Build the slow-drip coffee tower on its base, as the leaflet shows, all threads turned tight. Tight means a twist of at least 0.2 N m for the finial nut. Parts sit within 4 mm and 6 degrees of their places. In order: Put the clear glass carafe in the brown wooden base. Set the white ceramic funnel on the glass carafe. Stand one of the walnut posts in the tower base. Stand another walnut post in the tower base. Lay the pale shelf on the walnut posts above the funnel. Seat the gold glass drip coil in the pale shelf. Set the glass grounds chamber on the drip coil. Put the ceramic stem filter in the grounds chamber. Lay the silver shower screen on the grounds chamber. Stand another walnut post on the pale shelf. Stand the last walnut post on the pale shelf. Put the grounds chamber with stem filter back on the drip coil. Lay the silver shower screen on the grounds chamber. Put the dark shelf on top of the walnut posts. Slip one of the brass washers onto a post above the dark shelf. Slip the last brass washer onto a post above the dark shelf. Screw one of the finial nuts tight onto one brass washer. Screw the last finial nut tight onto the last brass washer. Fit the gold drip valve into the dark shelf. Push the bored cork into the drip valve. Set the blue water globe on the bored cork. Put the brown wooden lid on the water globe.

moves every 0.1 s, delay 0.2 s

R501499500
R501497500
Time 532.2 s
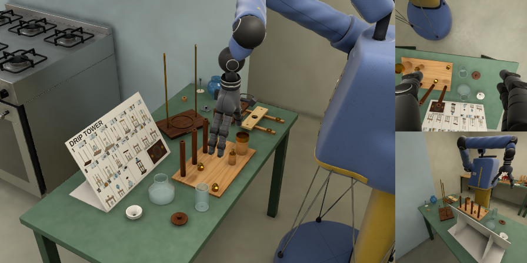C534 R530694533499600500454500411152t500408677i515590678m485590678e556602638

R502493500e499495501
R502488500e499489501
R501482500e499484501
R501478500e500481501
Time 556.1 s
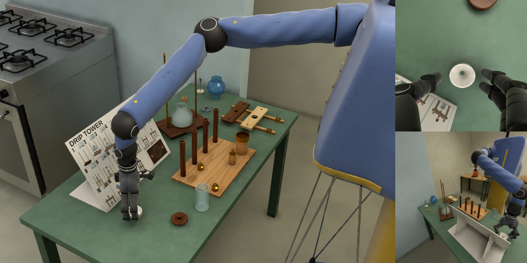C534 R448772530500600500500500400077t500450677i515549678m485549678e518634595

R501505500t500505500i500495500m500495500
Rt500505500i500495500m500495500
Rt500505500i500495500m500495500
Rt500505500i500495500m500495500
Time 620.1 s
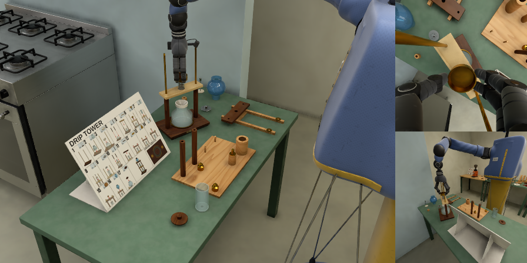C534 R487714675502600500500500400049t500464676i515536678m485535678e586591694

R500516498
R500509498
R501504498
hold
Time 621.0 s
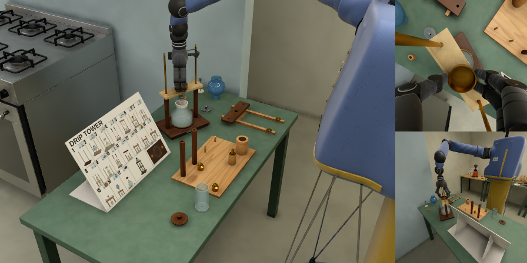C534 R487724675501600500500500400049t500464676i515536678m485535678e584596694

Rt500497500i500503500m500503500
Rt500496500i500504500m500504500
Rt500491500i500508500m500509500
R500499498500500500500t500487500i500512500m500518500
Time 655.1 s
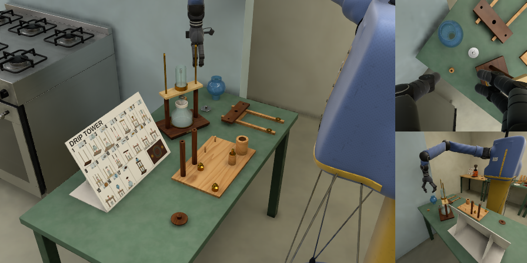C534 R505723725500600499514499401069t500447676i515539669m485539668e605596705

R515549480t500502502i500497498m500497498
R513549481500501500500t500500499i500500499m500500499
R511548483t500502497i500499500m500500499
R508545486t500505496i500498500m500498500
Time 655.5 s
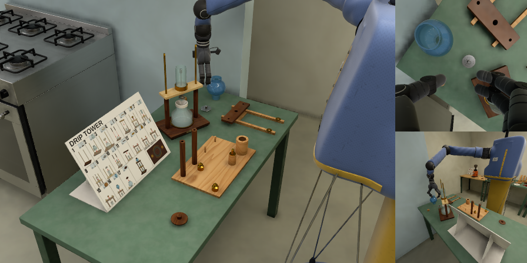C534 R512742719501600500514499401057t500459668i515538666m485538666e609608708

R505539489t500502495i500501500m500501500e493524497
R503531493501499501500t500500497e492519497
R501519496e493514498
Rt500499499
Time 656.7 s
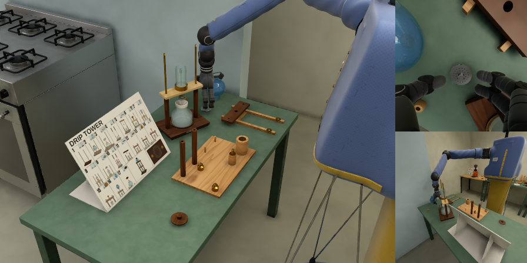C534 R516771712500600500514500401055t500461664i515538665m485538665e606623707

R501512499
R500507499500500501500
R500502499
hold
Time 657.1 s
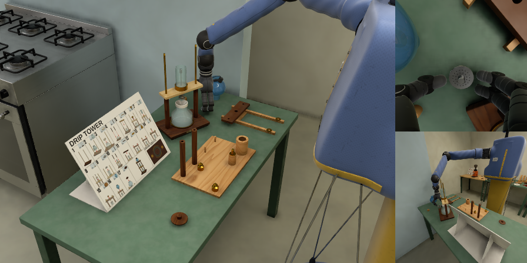C534 R516776712501600500514500401055t500461664i515538665m485538665e604626706

hold
hold
R501500499
R501503499
R501504498
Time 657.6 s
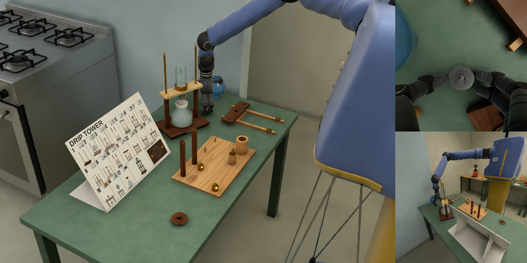C534 R515777712500600500514500401055t500461664i515538665m485538665e604627706

R501503498
R501498499
hold
R500498499
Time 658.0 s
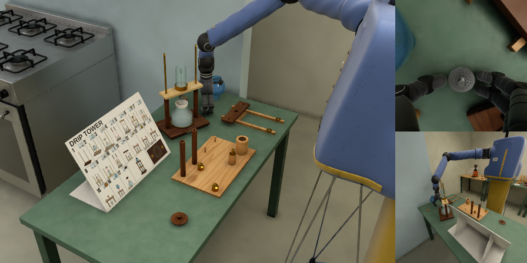C534 R516779712500600500514500401055t500461664i515538665m485538665e604628706

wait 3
Rt500503497i500496495m500496495
R501498498t500505495i500495495m500495495
hold
Ri500496498m500496498
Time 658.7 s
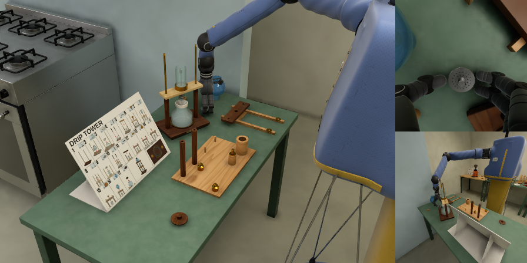C534 R516779712500600500514500401054t500461664i515537665m485537664e604628706

Rm500496499
Rt500501500i500494500m500495500
Rt500502500i500495500m500495500
Rt500499501i500499500m500499500
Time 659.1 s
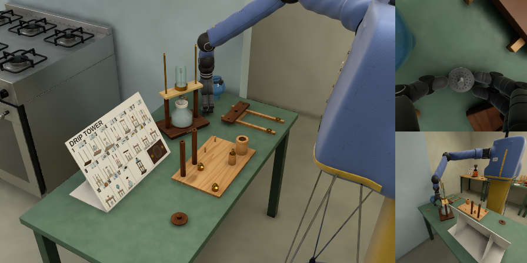C534 R516779712500600500514500401044t500465659i515532660m485532660e604628706

R500499499t500501500i500499499m500499499
Rt500504499i500498498m500498498
Rt500505498i500497498m500497498
R501499499
Ri500496499m500496499
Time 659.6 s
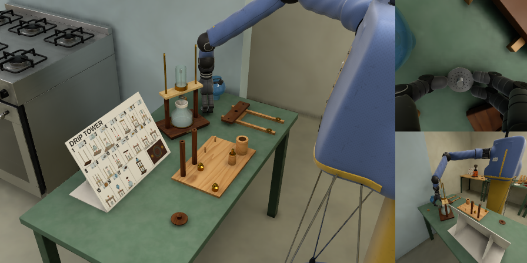C534 R516779712500600500514500401043t500464660i515530660m485530660e604628706

hold
hold
R500490499
R499482500
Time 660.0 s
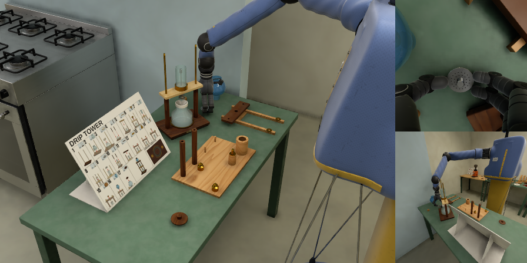C534 R516779712500600500514500401043t500465659i515530660m485530660e604628706

R494474505
R489470510500501499500
R482462514500503499500
R478457515500504499500
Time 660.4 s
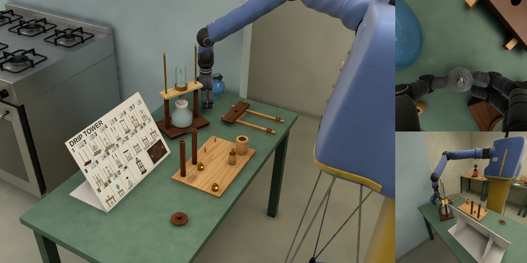C534 R514771713500600500514500401043t500465659i515530660m485530660e605625707

R477452514500505500500
R478450509500506500500e484478493
R479448504500507500500
R479447499500507499500
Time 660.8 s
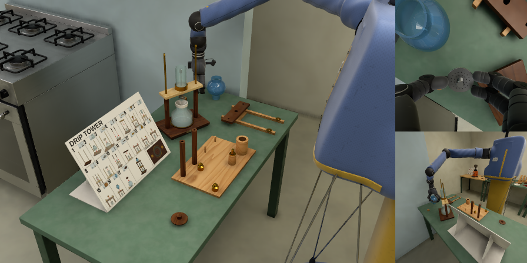C534 R505753720500600500507500400043t500465659i515530660m485530660e602618705

R482449494501507499500
R482448489501506499500
R484448483500504500500e488477491
R487450478500502499500e488476490
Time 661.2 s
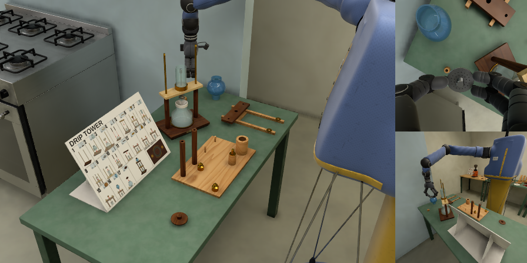C534 R497732719500600500497500400042t500465659i515530660m485530660e598607703

R490452473500501499500e492479492
R490453467e491478492
R492459462500498499500e490472489
R493462459500497499500e490469487
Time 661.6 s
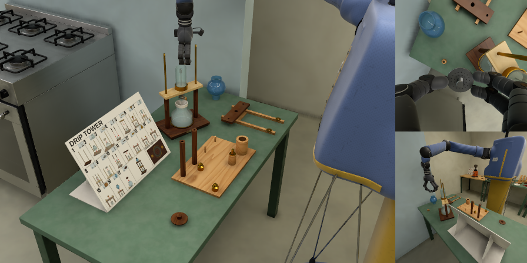C534 R491711710500600500494500400042t500465659i515530660m485530660e596596700

R495466455499497499500e492475489
R496473452499497499500e492485491
R496482451e489484489
R496492453500498500500e486483487
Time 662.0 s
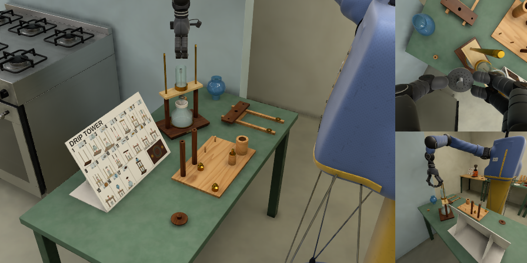C534 R488696692500600500497500400042t500465659i515530660m485530660e594583696

R497503465500499500500e487494491
R498512479e490507497
R499510491e494510500
R500503497499500500500e497506500
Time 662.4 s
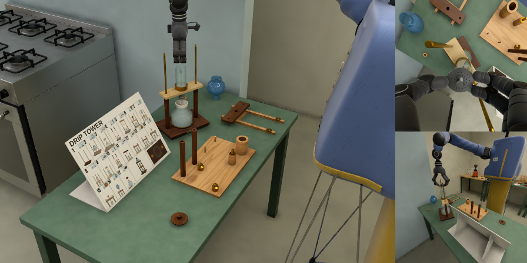C534 R487695675501600501499501400042t500465659i515530660m485530660e590576692

R501499499e498504500
Re498503500
hold
hold
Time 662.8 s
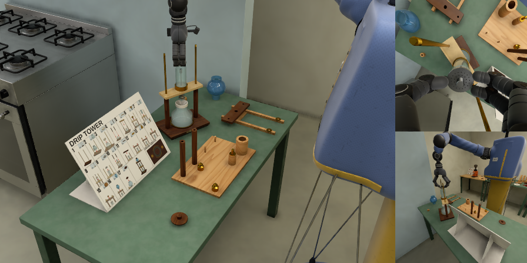C534 R487697674501600500499500400042t500465659i515530660m485530660e589578692

R500500499
R501501498500500501500
R501502498500500502500
R502503498500500502500
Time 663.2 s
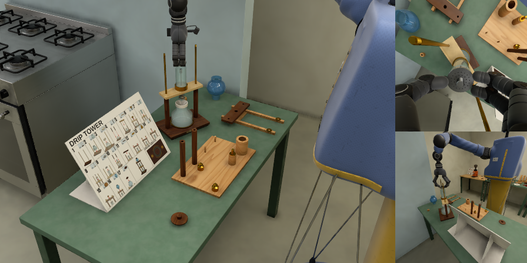C534 R486698674501600500499500400042t500465659i515530660m485530660e588578692

R502503497499500502500
R501503497
R500504499
R500504499
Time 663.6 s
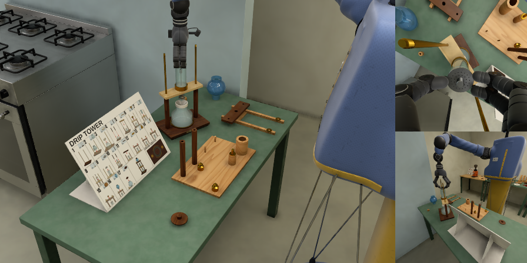C534 R487700674498600499499499400042t500465659i515530660m485530660e590580694

R501503499
R501503498
R501504498
R500504498
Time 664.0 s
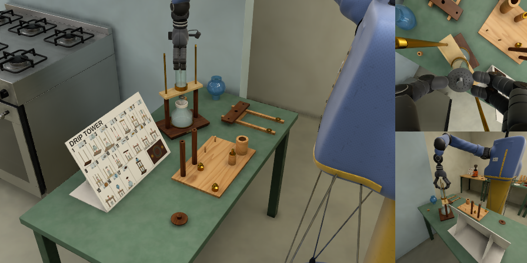C534 R487702674498600499499499400042t500465659i515530660m485530660e590581694

R501498498
hold
Rt500502500i500498499m500498499
hold
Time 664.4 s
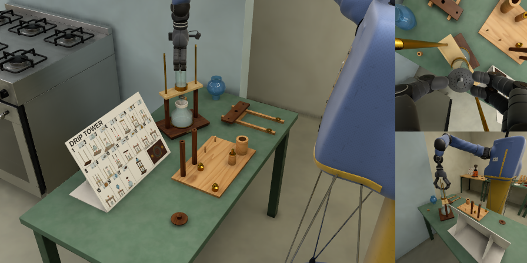C534 R487702674497600499499499400041t500465659i515529660m485529660e590582694

hold
hold
Rt500501500i500499500m500499500
Rt500496506i500507508m500507508
Rt500478516i500528518m500528518
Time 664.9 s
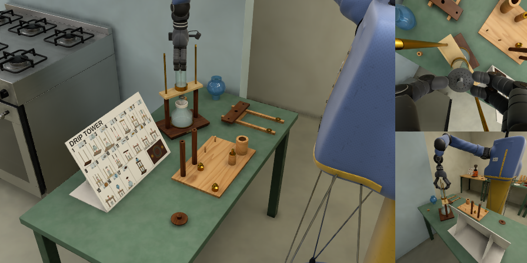C534 R487702674498600499499499400041t500465659i515529660m485528660e590582694

R500499499t500460519i500543519m500544519
Rt500452512i500548511m500548511
Rt500464502
Rt500481498
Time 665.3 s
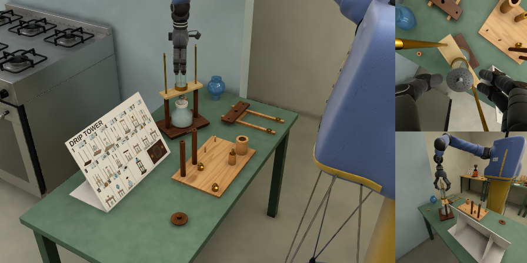C534 R487702674498600499499499400085t500445674i515553677m485553677e590582694

Rt500492498i500509498m500510498
hold
Rt500498500
R501496498t500506500i500496500m500495500
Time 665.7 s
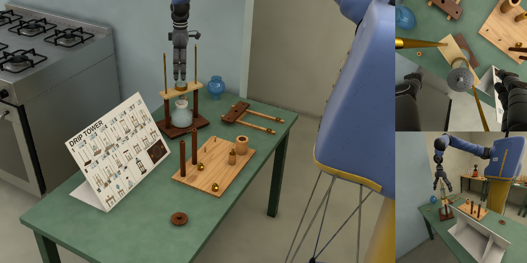C534 R487702674498600499499499400152t500409677i515586679m485586679e590582694

R501487498t500513500i500488500m500488500
R501476497
R501468493t500510499i500490499m500490499
R503466485501499500500t500507499i500490499m500490499
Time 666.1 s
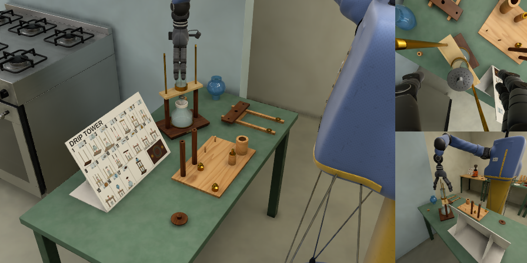C534 R487702674498600499499499400152t500411677i515587679m485587679e591581694

R506473469t500507500i500489500m500489500e497485493
R508483455500499499500t500506500i500488500m500488500e493489492
R509497448500498499500t500507500i500487500m500488500e489497493
R509508448500498499500t500507500i500488500m500488500e486505494
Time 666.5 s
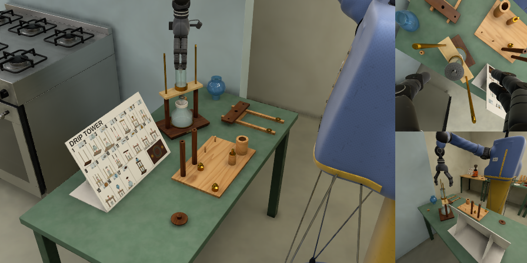C534 R488688667497600499500499400123t500425676i515570678m485571678e593574693

R509518450500498499500t500508500i500488500m500488500e483510494
R508525452500498499500t500508500i500488500m500488500e480514493
R508529454500498499500t500509500i500488500m500488500e479517493
R508531455499497499500t500509500i500488500m500488500e479519493
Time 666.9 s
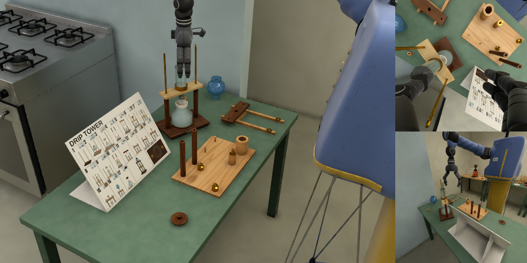C534 R492691646498600500503500400100t500434677i515556678m485557678e587574690

R509533457t500510500i500488500m500488500e479520493
R509533458500498500500t500510500i500495500m500490500
R510534458500498500500t500511500i500495500m500495500
R511533457500498500500t500512500i500496500m500496500
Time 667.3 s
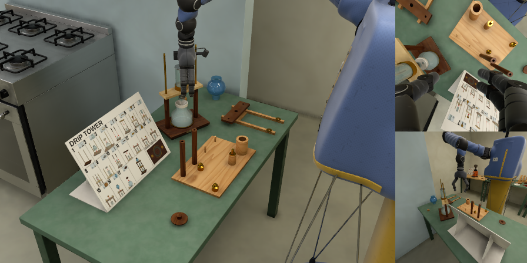C534 R495705627500600500506500400075t500444677i515542678m485543678e578580686

R511533459t500512500
R510531462500499500500t500501500m500496500e478522487
R508526471t500503499i500495499m500495499e483518490
R506519481t500501500i500499500m500499500e490515495
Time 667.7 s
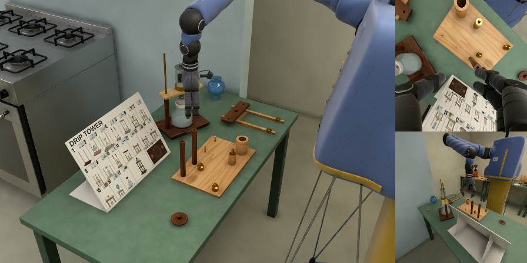C534 R500720610500600501508501400056t500458677i515537678m485536678e567590680

R504510490t500506500i500498500m500498500
Rt500503500i500502500m500502500
Rt500502500m500502500
R500498499
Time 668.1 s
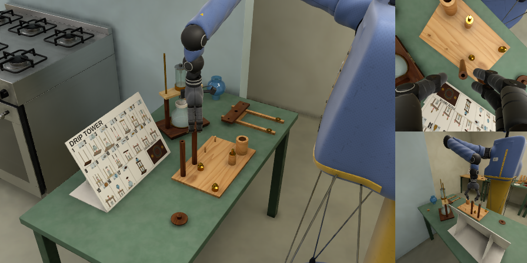C534 R502729601500600501509501400051t500460676i515534678m485533678e561595677

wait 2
R500499499
hold
R500499499
hold
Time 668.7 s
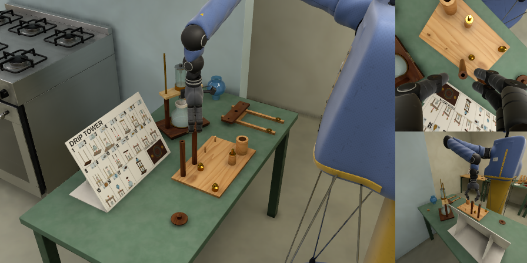C534 R502729601500600500509500400050t500463676i515536678m485535678e562595677

hold
R500503499t500505500i500496500m500495500
R500507499t500511500i500489500m500488500
R501511498t500511500i500489500
R501513498499500500500t500511500i500489500m500488500
R501514498t500511500i500489500m500488500
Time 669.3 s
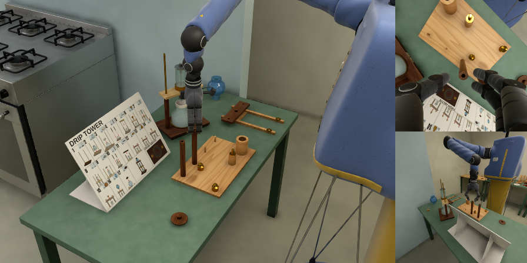C534 R502730602500600500509500400042t500467676i515532678m485531678e561597677

R501512499t500511500i500489500m500490500
R501508499t500503499i500498499m500498499
R500505499t500509497i500493498m500493498
R500502498t500515493i500489495m500488495
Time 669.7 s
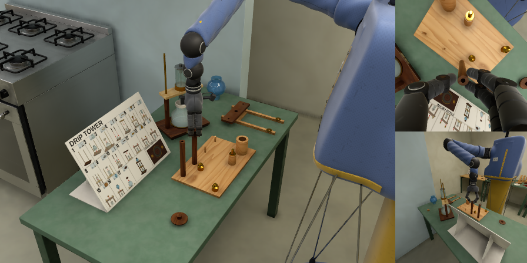C534 R502736601500600499509499400014t500481676i515519678m485517678e561601677

Rt500518492i500485495m500485494
hold
R501499499t500517493i500486495m500486495
hold
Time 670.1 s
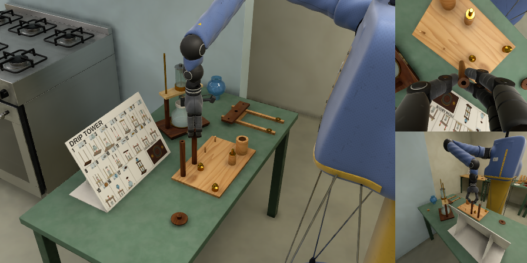C534 R502738601500600499509499400007t500485675i515516677m485514677e560603677

Rm500487495
hold
Rt500515493i500487495m500488495
hold
Rt500514494i500488496
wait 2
R500489499t500513495m500489496e500492498
R500477499i500489496
R500465501t500513494m500490496
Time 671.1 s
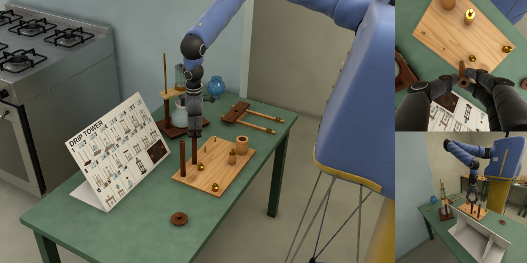C534 R502738601500600499509499400007t500485675i515516677m485514677e560603677

R500458506t500512494
R499454516e518472509
R497455526t500511495i500490496e522472511
R497457533t500512495e526473513
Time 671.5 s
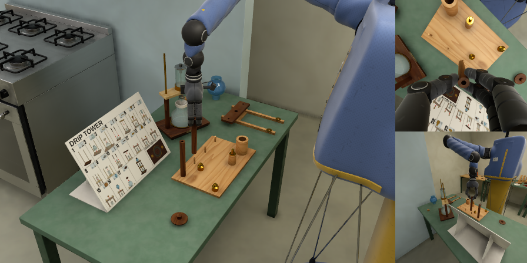C534 R502723603499600499509499400007t500485675i515516677m485514677e564594678

R498458535501499499500i500489496
R498458535
R498459535
R499459535
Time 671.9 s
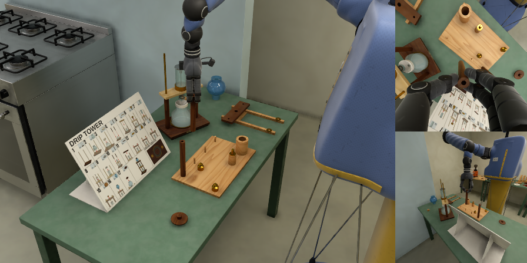C534 R501705618500600500510500400007t500485675i515516677m485514677e575581684

R500458535500499500500e527479509
R500458535e525478506
R500458535
R500459534e520481503
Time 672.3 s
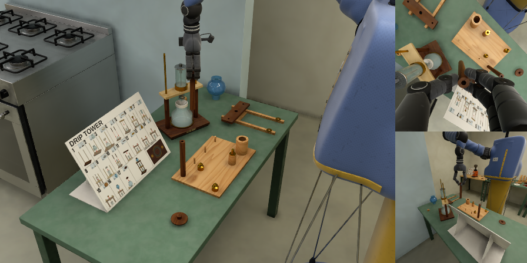C534 R500687634500600499511499401007t500485675i515516677m485514677e587572689

R500460534e519469495
R500459534e518460489
R501458534501499500500e518460487
R501457534e516470490
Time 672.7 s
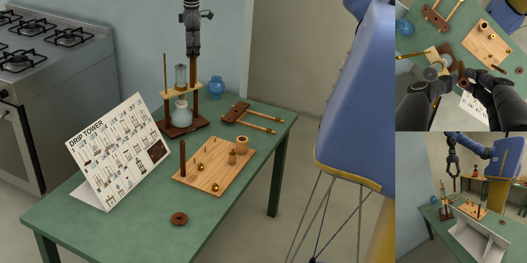C534 R500671649500600499511499401007t500485675i515516677m485514677e597561689

R501459536e514481494
R500460537
R500461537e508480490
R500463537e505474484
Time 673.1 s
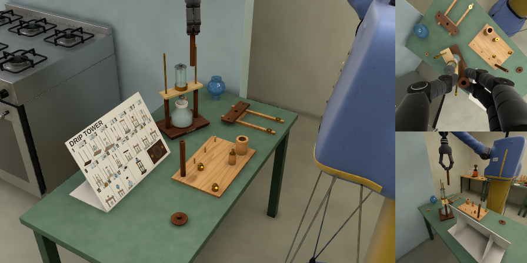C534 R500653665499600499512499401007t500485675i515516677m485514677e605547686

R499466535501499500500e501479486
R499478528
R500491520
R500499511
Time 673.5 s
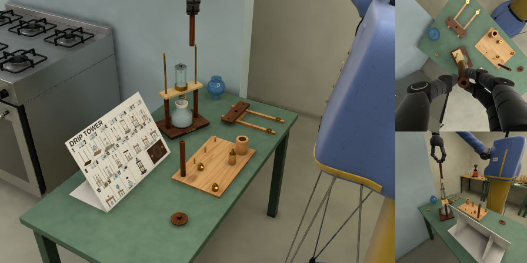C534 R500639681500600499513499401007t500485675i515516677m485514677e609538681

R500499503
hold
hold
R501498497501500500500
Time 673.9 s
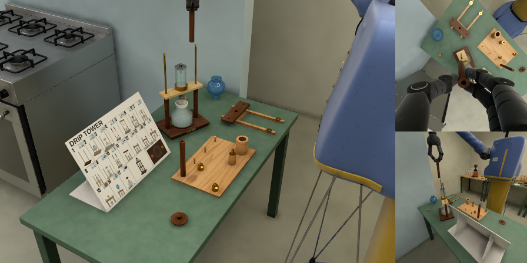C534 R499638686500600500513500401007t500485675i515516677m485514677e609538681

hold
R503499499
R508500499
R511502499
